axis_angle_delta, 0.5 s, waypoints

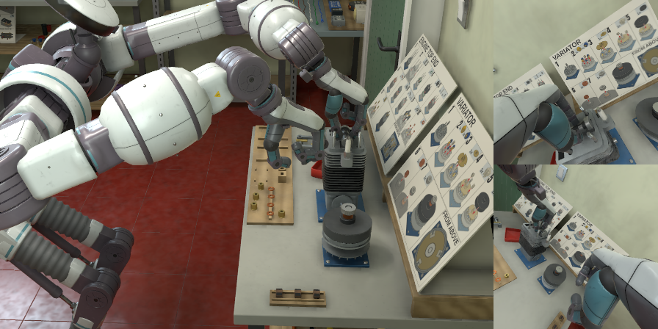R 719 -444 286, 0 0 -100, 94 34 0, 8, tips 24 38 133, 26 79 135, 8 54 93. L 850 -142 212, 0 0 -100, -100 -9 0, 1, tips 21 -43 153, 24 -73 155, 9 -56 79. Base. Camera 686 -1513 896, -5 87 -49, 100 5 -1

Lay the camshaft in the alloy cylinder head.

right position: 0.0 0.0 0.0; gripper: 0.8; thumb: 0.0 0.0 0.0; index: 0.0 0.0 0.0; middle: 0.1 0.0 0.0
left position: 0.0 0.0 0.0; gripper: 0.3; thumb: 0.0 0.1 0.0; index: 0.0 -0.1 0.0; middle: 0.0 0.0 0.0
base: 0.0 0.0 0.0
